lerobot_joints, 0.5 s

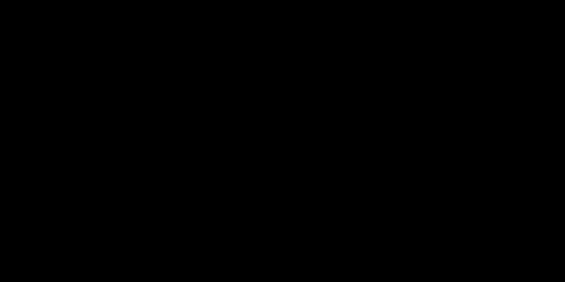R joints 75 11 -70 96 76 -108 -10, 356 39 1272, 0 0 -100, 0 100 0, 83, tips 0 -49 96, 0 49 97. L joints 24 40 -28 87 -135 29 -90, 520 220 1165, 85 -29 -44, -33 -94 0, 0, tips 0 -4 94, 0 -7 72. Torso joints 671. Camera 119 26 1351, 94 24 -25, 25 -97 0
{"right_j1.pos": 74.9, "right_j2.pos": 11.1, "right_j3.pos": -70.0, "right_j4.pos": 95.6, "right_j5.pos": 75.9, "right_j6.pos": -107.9, "right_j7.pos": -10.3, "right_grip.pos": 100, "right_thumb_x.pos": 0.0, "right_thumb_y.pos": -49.5, "right_thumb_z.pos": 96.5, "right_index_x.pos": 0.0, "right_index_y.pos": 49.0, "right_index_z.pos": 96.9, "left_j1.pos": 23.7, "left_j2.pos": 40.0, "left_j3.pos": -27.5, "left_j4.pos": 87.5, "left_j5.pos": -134.9, "left_j6.pos": 29.0, "left_j7.pos": -90.4, "left_grip.pos": 0, "left_thumb_x.pos": 0.0, "left_thumb_y.pos": -3.9, "left_thumb_z.pos": 93.8, "left_index_x.pos": 0.0, "left_index_y.pos": -7.0, "left_index_z.pos": 71.9, "t1.pos": 671.4}

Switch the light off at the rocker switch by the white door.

{"right_j1.pos": 74.8, "right_j2.pos": 10.9, "right_j3.pos": -70.0, "right_j4.pos": 96.0, "right_j5.pos": 75.9, "right_j6.pos": -108.0, "right_j7.pos": -9.8, "right_grip.pos": 100, "right_thumb_x.pos": 0.0, "right_thumb_y.pos": -49.5, "right_thumb_z.pos": 96.5, "right_index_x.pos": 0.0, "right_index_y.pos": 49.0, "right_index_z.pos": 96.9, "left_j1.pos": 11.0, "left_j2.pos": 48.1, "left_j3.pos": -21.5, "left_j4.pos": 99.1, "left_j5.pos": -135.2, "left_j6.pos": 26.7, "left_j7.pos": -86.0, "left_grip.pos": 0, "left_thumb_x.pos": 0.0, "left_thumb_y.pos": 1.7, "left_thumb_z.pos": 97.5, "left_index_x.pos": 0.0, "left_index_y.pos": -6.9, "left_index_z.pos": 71.9, "t1.pos": 671.4}
